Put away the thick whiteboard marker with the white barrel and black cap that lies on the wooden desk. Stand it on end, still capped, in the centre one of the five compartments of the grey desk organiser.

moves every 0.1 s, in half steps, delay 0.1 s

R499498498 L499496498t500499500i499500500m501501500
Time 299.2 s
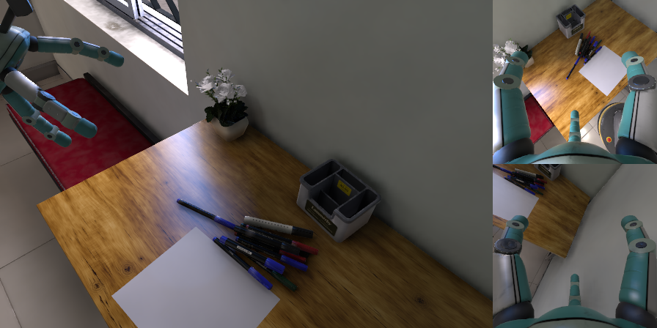C547 R499570228558559556571498430142t500418647i571541647m429541647e419583170 L448574346574567505536468412142t500582647i571459647m429459647e342563329

L503496498501500502500t500491500i492505500m508505500
L512498497502502503500t500488500i490506500m510506500
R496496498 L531500496508506509500t500489500i490506500m510506500
L553500496512510514500t500492500i491505500m509505500
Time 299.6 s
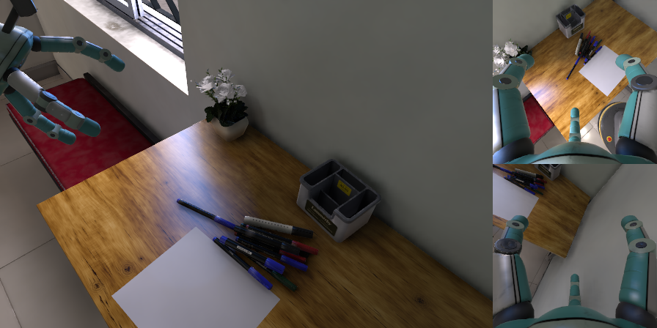C547 R499570228558559556571498430142t500418647i571541647m429541647e419583170 L450574346573568505536469412128t500572647i563464647m437464647e343563330

L574502496516514521500t500494500i490506500m510505500
R499498498 L592504497518518527500t500495500i490506500m510505500
L600506495520520530500t500495500i490505500m510505500e633430599
L604506493520522530500t500493500i490506500m510506500
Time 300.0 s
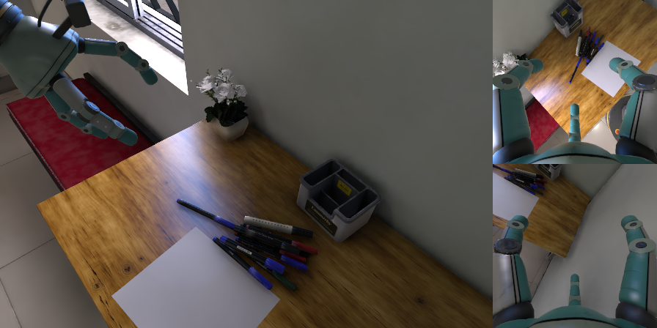C547 R499570228558559556571498430142t500418647i571541647m429541647e419583170 L463575346564577506531481407106t500564647i551470647m449470647e356556344

L601506493519522528500t500492500i490506500m510506500
L597504493518522527500t500492500i490506500m510506500
L590506495515522526500t500492500i490506500m510506500e634424535
L583506498514520524500t500492500i490506500m510506500e625444515
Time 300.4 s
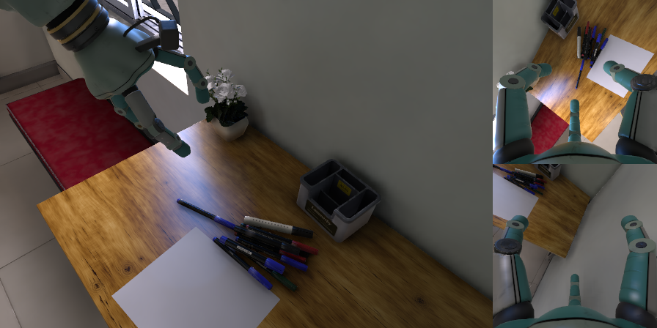C547 R499570228558559556571498430142t500418647i571541647m429541647e419583170 L480577345551586507520497402083t500555647i540477647m460477647e381542357

L577506499511520524500t500491500i489506500m510506500e616476494
L575506498510520522500t500489500i489506500m511506500e615498478
L580506494508522523500t500488500i489506500m511507500e621510465
L587508493509522525500t500488500i493504500m510506500e629506455
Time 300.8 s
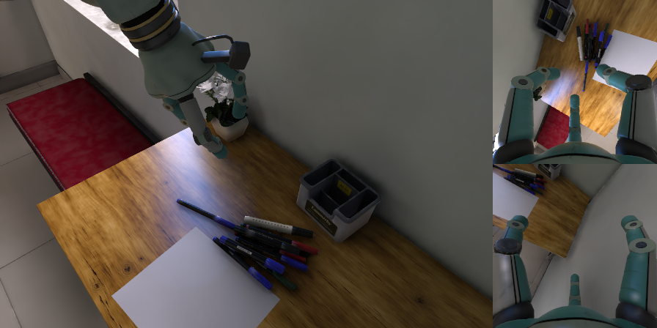C547 R499570228558559556571498430142t500418647i571541647m429541647e419583170 L494580346538592509509506401057t500544647i528484647m472483647e401535358

L594508490509526528500t500487500i495503500m505503500e639494446
L602508490510528529500t500487500i496502500m504502500e644474438
L603508492508530531500t500498499i496502499m504502499e653458427
L599506494507528529500t500492497i487507495m512507495e645448418
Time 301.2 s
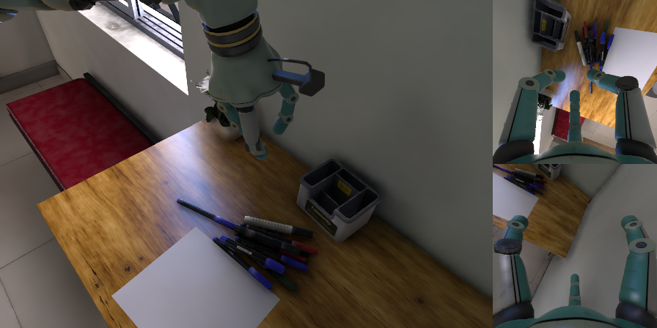C547 R499570228558559556571498430142t500418647i571541647m429541647e419583170 L510582345523597508492511401036t500528647i521488647m479488647e424534350

L584504497507522524500t500496500i499501500m500500499e625450414
L567502496506516516500t500490497i492505496m508505496e602456422
L544498497t500486495i486508492m514508492e569470442
L525496498t500500501i505497502m496498502e542482462
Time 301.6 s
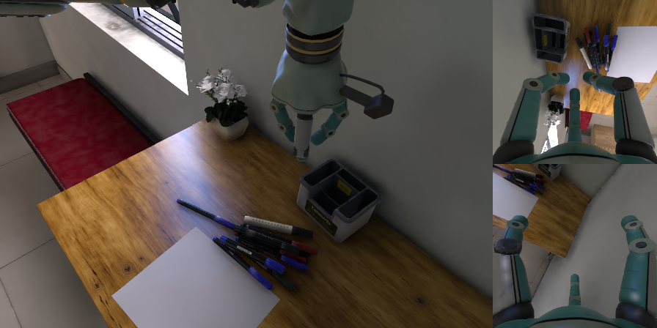C547 R499570228558559556571498430142t500418647i571541647m429541647e419583170 L524584344510599509478511403020t500521645i514492644m486492644e446526337

L511496498i509495504m491495504
hold
hold
hold
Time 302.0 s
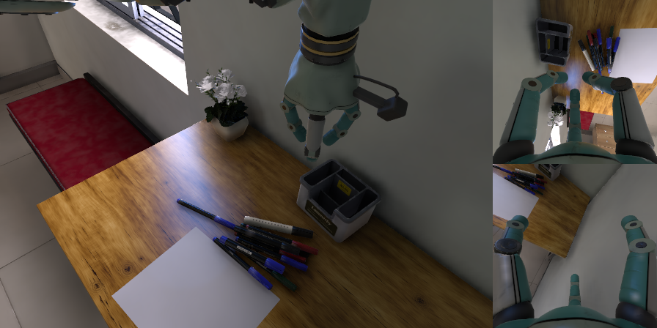C547 R499570228558559556571498430142t500418647i571541647m429541647e419583170 L527584344510599510477512403028t500523647i519489646m481489646e450524333

hold
L496496498
hold
L493492497
hold
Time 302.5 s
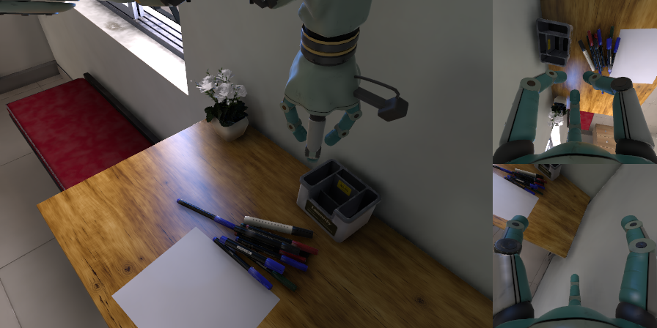C547 R499570228558559556571498430142t500418647i571541647m429541647e419583170 L527584344510599510477512403030t500523647i520489647m480489646e450524333

hold
hold
hold
R498504497e503504501 L496502498e509506492
R498516497e503518501 L496516498e509518492
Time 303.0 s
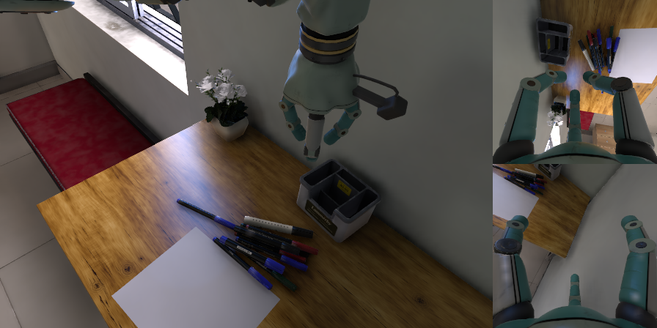C547 R499570228558559556571498430142t500418647i571541647m429541647e419583170 L527584344510599510477512403030t500523647i520489647m480489646e450523334

R498536497e502536499 L496534498e508536490
R497552499e500550500 L496552498e508552490
R497562499e497556499 L496560498e508558490
R497556499e500554500 L496556498e508556490
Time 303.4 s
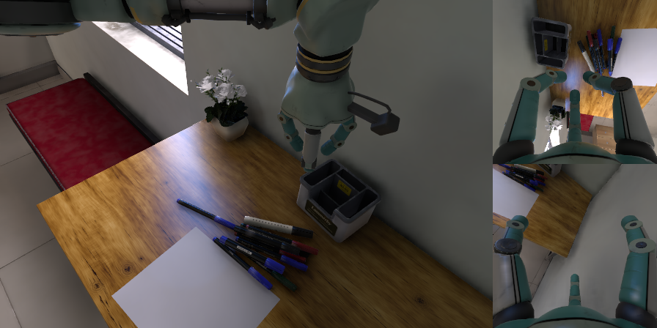C547 R499577228558559556571498430142t500418647i571541647m429541647e418588170 L527591344510599510477512403030t500523647i520488647m480489646e450528333

R498550497e503552501 L496550498e508552490
R498544497e506550501 L496544498e507550493
R498546497e504550502 L495546496e507552493
R497542499e507548503 L496540498e507548493
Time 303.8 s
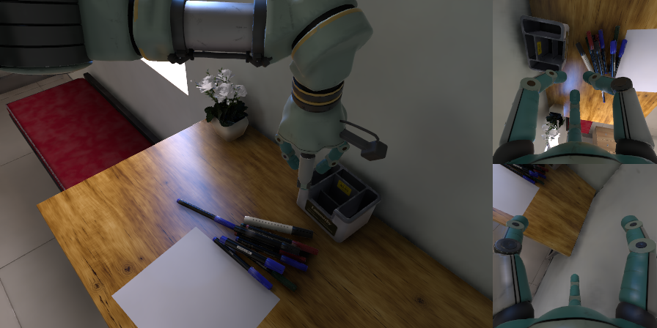C547 R499587227558559556571498430142t500418647i571541647m429541647e418598170 L527601344510599510477512403030t500523647i520488647m480489646e450538333

R497532499e512542504 L496530498e508542494
hold
hold
hold
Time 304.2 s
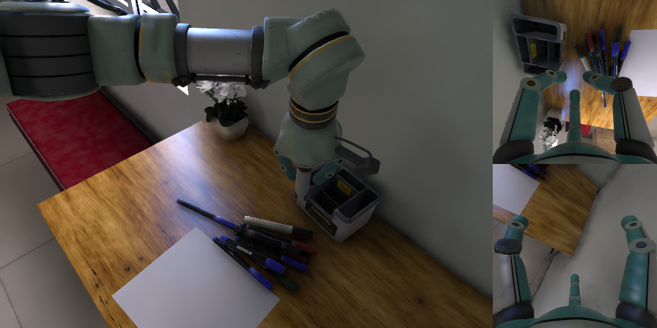C547 R499593228558559556571498430142t500418647i571541647m429541647e419605170 L527606344510599510477512403030t500523647i520488647m480489646e450546334

hold
hold
hold
R499498498 L498500497
Re508504502 L498504497e508508490
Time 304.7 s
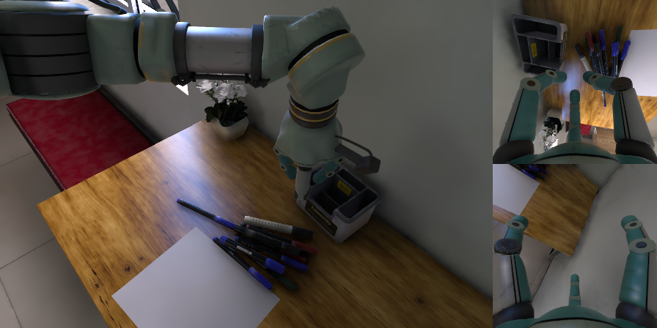C547 R499592228558559556571498430142t500418647i571541647m429541647e419605170 L527606344510599510477512403030t500523647i520488647m480489646e450545334

Re514510503 L496514498e507516493
R496496498e522518504 L496524498e507528493
Re529522507 L496532498e507536493
Re533526507 L496536498e507542493
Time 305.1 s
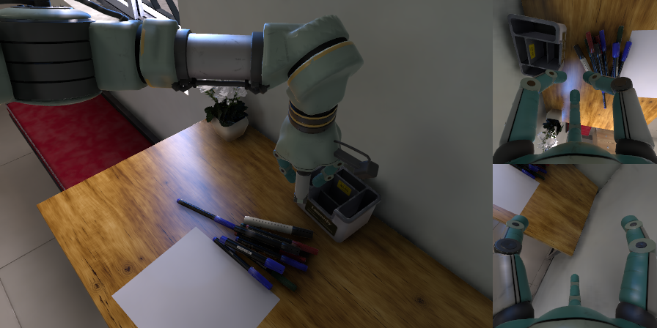C547 R499592228558559556571498430142t500418647i571541647m429541647e420607170 L527608344510599510477512403030t500523647i520488647m480489646e450548334

R499496498e536526507 L496540498e507546493
Re536524507 L496540498e507546493
Re533522507 L496538498e509542492
Re528518506 L496530498e509534492
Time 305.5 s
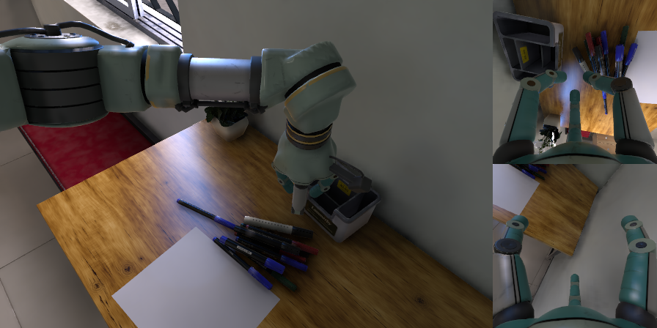C547 R499592228558559556571498430142t500418647i571541647m429541647e427612172 L527617344510599510477512403030t500523647i520489647m480489646e450557334

R497498499e521514503 L496522498e509526492
Re513508501
hold
hold
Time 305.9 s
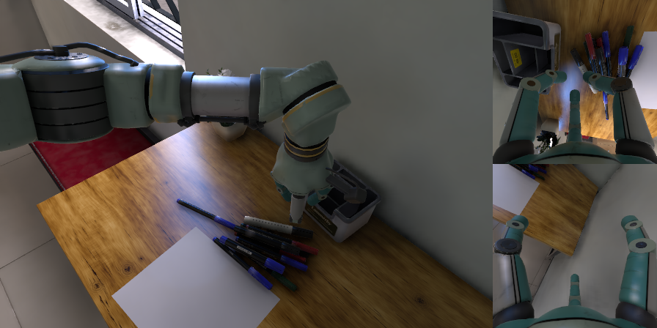C547 R499592228558559556571498430142t500418647i571541647m429541647e430614172 L526621344510599510477512403030t500523647i520489647m480489646e450561334

L498498497
R498498497
hold
hold
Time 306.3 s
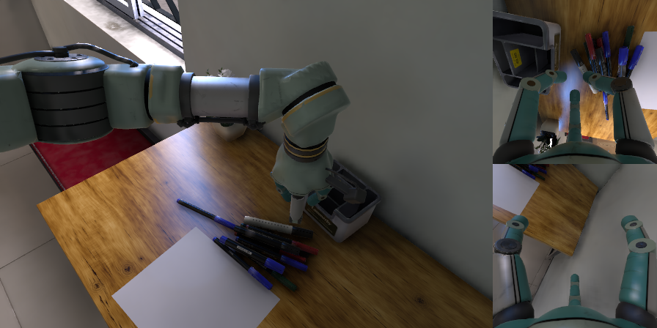C547 R499592228558559556571498430142t500418647i571541647m429541647e430614172 L527621344510599510477512403030t500523647i520489647m480489646e450561334

L497528499
L498570504501502502500e516518473
L498592504e519526463
L498584504
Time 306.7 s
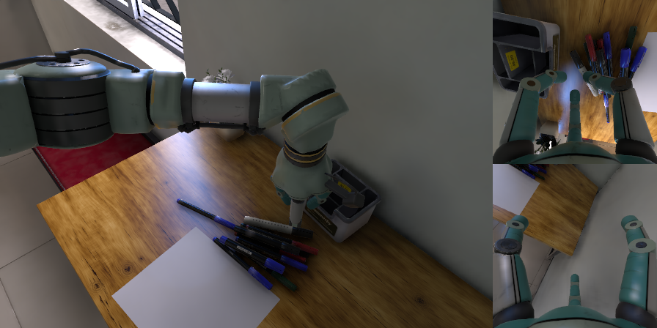C547 R499592228558559556571498430142t500418647i571541647m429541647e430614172 L527626344510599510477512403030t500523647i520488647m480489646e450562332

L497558499
L494538499
L494522499
L496514498
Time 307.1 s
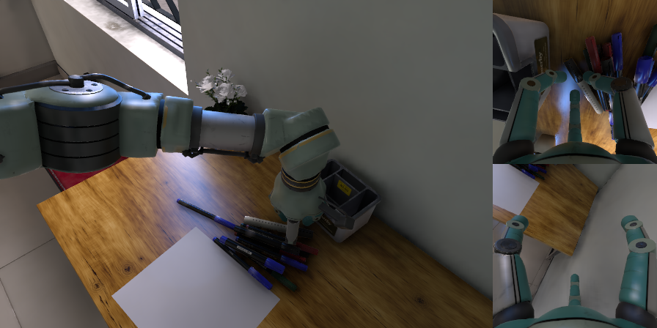C547 R499592228558559556571498430142t500418647i571541647m429541647e430614172 L527638345509599510476512404030t500523647i520488647m480489646e452566328

Lt500501500
L498502497
Lt500502501
Lt500501501i499501500m501501500
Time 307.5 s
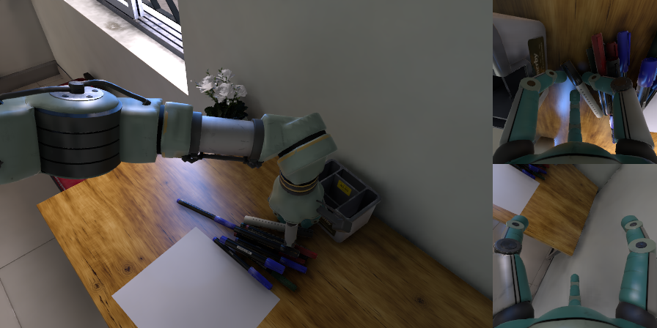C547 R499592227558559556571498430142t500418647i571541647m429541647e430614172 L527640345509599510476512404029t500521646i520488647m480489646e453567327

Lt500498501i496502500m504502500
Lt500497501
L497502499t500497501i495503500m504502500
Lt500501500i498502499m501501499
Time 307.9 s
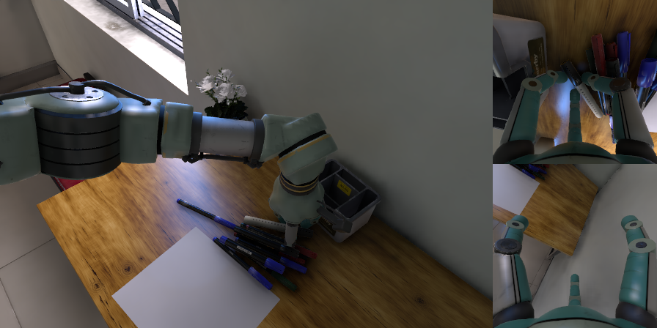C547 R499592227558559556571498430142t500418647i571541647m429541647e430614172 L527640345509599510476511404025t500520646i518489647m482489647e453567327

Lt500497498i494504497m505504497
Lt500494497i491506494m509506495
Lt500492497i490506494m509506495
Li493506496
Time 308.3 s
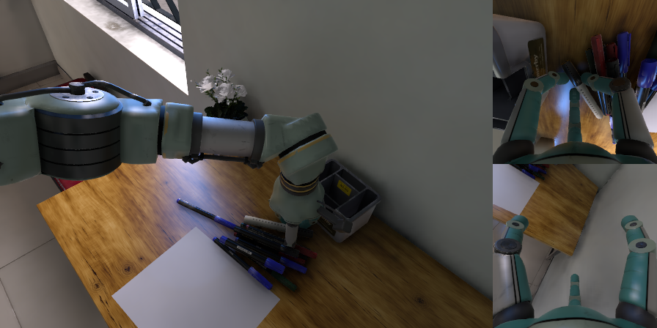C547 R499592227558559556571498430142t500418647i571541647m429541647e430614172 L527640345509599509476511404020t500519645i515490646m485491645e453567327

Li496506498m504505498
Lm502505499
Li498506498m501506499
hold
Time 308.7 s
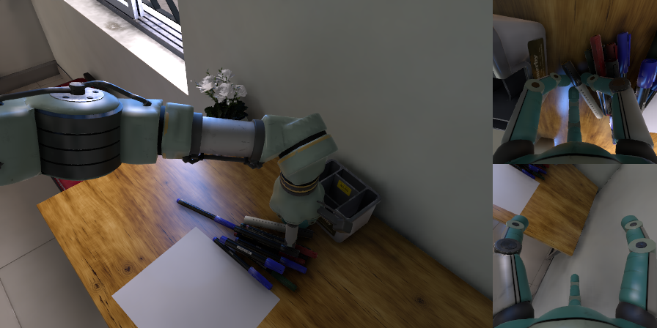C547 R499592227558559556571498430142t500418647i571541647m429541647e430614172 L527640345509599509476511404016t500519645i512491645m489491644e453567327

hold
hold
Li498507498m501506498
L496500501
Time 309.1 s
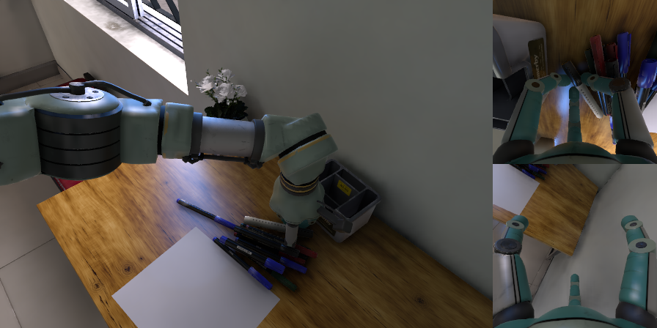C547 R499592227558559556571498430142t500418647i571541647m429541647e430614172 L527640345509599510476512404016t500519646i512492644m488492644e453567327

L496492501
L494482499t500492497i499507499m500506499
L496464498
L496448498499500496500t500490495m499506499
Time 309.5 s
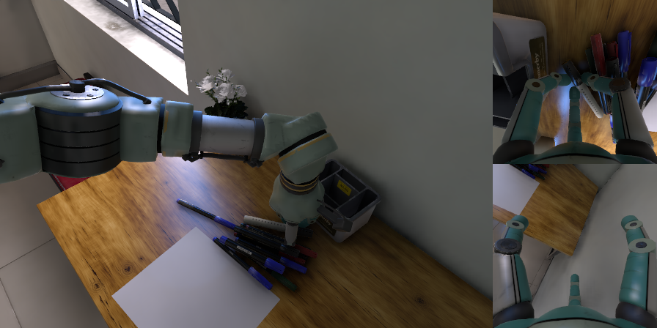C547 R499593228558559556571498430142t500418647i571541647m429541647e430614172 L527639345509599510476512404017t500520646i513492645m488493644e453567327

L493444497498502487500
L489446498493504476500
L488448496491504465500
L486444497489506459500
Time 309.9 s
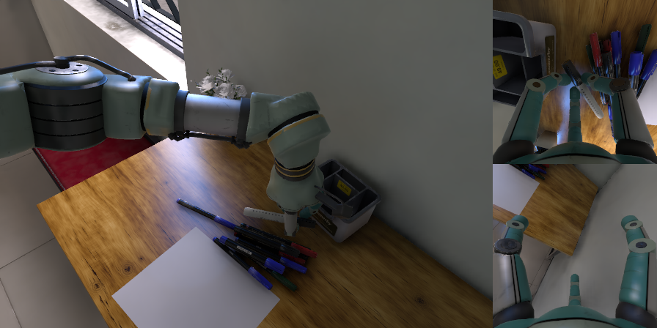C547 R499592227558559556571498430142t500418647i571541647m429541647e430614172 L526631345518598508476512404017t500520646i513492645m488493645e447564335

L487440499487506456500
L487440499487506456500
L490442499487506456500
L488444501489506455500
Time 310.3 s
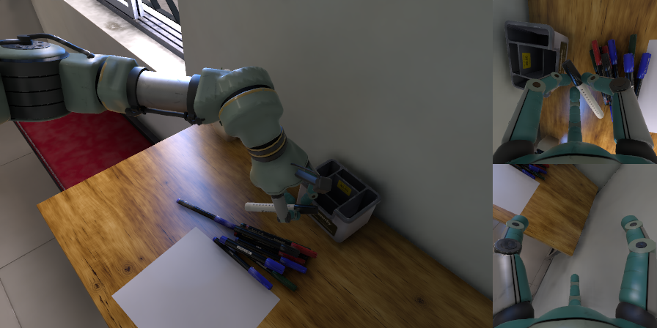C547 R499592228558559556571498430142t500418647i571541647m429541647e430614172 L525621345543590501476512404017t500520646i513492645m488493645e431565348

L491446504488504453500
L492448506488502453500
L493452507488500453500
L496454508491500453500
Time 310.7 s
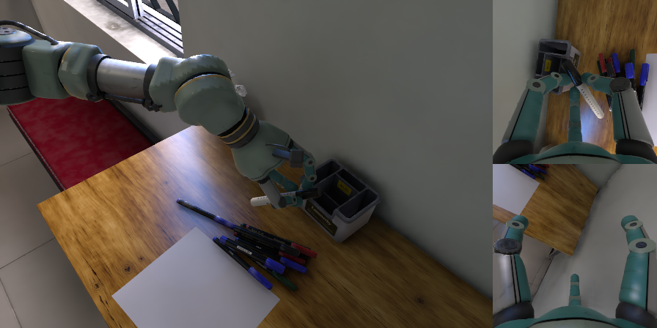C547 R499592228558559556571498430142t500418647i571541647m429541647e430614172 L525612345566575494477512403017t500520646i513492645m488493645e417564356

L499458510491498453500e447512514
L502460511493494454500
L506464513493492454500
L509466511493488454500
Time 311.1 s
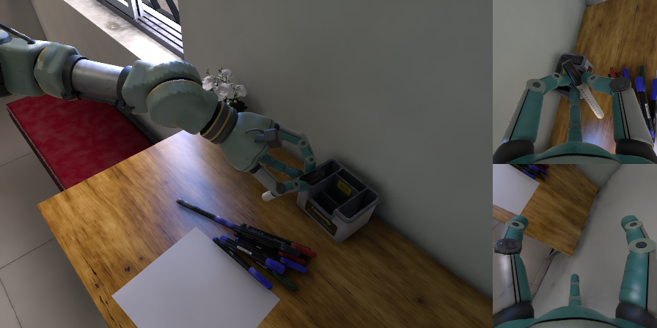C547 R499592228558559556571498430142t500418647i571541647m429541647e430614172 L526605347584554493483513402017t500520646i513492645m488493645e407565359

L517470511494486456500
L522476507497482456500
L528478510499476460500e505642425
L531484511501472461500e521658395
